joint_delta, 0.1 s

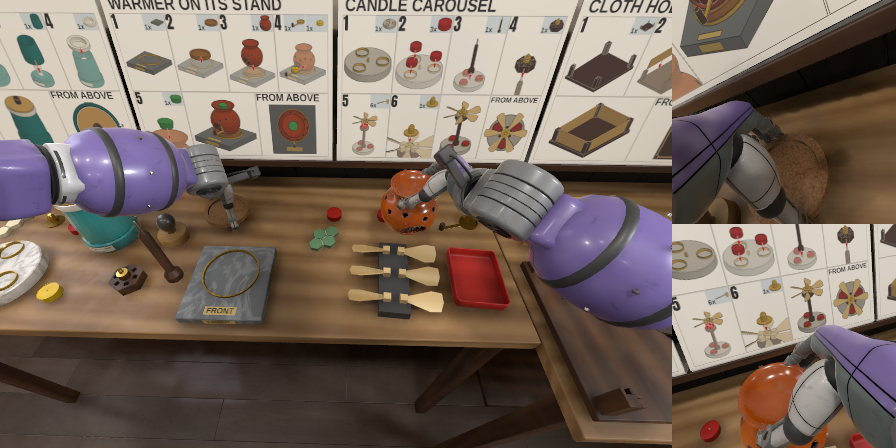R joints 52 49 -46 123 19 -71 107, 524 -145 382, 40 51 -76, 82 -57 5, 65, tips 17 3 124, 20 78 125, 5 87 126, -12 89 122. L joints 99 36 -116 73 48 -51 91, 618 258 241, 2 1 -100, -89 -45 -2, 96, tips 15 11 123, 21 -104 125, 4 -103 125, -12 -99 122. Torso joints 505. Base. Head 0 48. Camera 120 0 738, 67 0 -74, 0 -100 0

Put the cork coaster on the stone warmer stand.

R500501500501501499500485t500531497i501483497m499487498r500496500 L500500500500500500500488t499491502i500504501m501506501r500502500 B500500500 E500500
